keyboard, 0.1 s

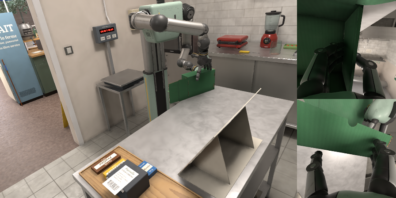R 332 496 1341, 5 97 26, 66 -22 72, 126, tips 0 -76 145, 23 74 146, 0 74 147, -23 74 146. L 416 570 1419, 60 25 -76, 78 0 62, 9, tips 0 14 146, 23 -13 147, 0 -14 146, -23 -15 146. Base. Camera 1516, -5 44 90, 99 11 0

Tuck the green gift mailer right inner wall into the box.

L> a1 z2 thumb 0 2 -1 index 0 -1 0 middle 0 -1 0 ring 0 -2 0
